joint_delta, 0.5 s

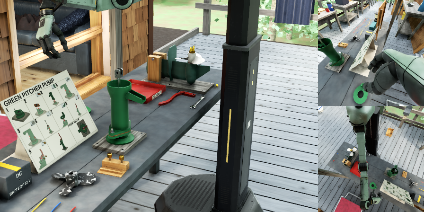R joints -31 62 36 31 -102 -39, 587 436 1105, -44 -23 -87, 5 96 -28, 46, tips 20 23 148, 31 89 150, 8 89 150, -14 48 80. Torso joints 759. Base. Camera -719 2273 1761, 38 -84 -38, -91 -41 1

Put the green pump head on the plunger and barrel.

R500501508501493505499t500500500i500500500m500500499r500500500 T445 B500500500
